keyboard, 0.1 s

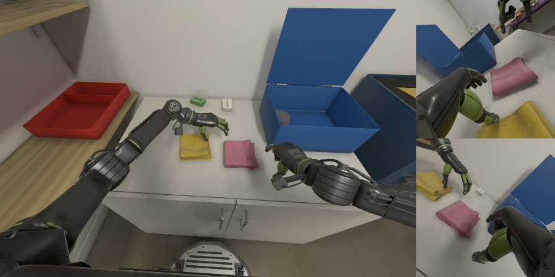R 216 457 290, -7 96 28, -12 -28 95, 54, tips 15 -1 125, 15 94 125, 7 43 74, -10 41 66, -21 39 60. L 34 516 466, 38 92 0, -92 38 -8, 79, tips 15 1 125, 21 -94 125, 4 -94 125, -13 -94 122, -28 -95 107. Base. Head 3 49. Camera 582, 0 75 66, 100 0 0

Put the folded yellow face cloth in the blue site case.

L> a4 r2 j1 x1 index 0 1 0
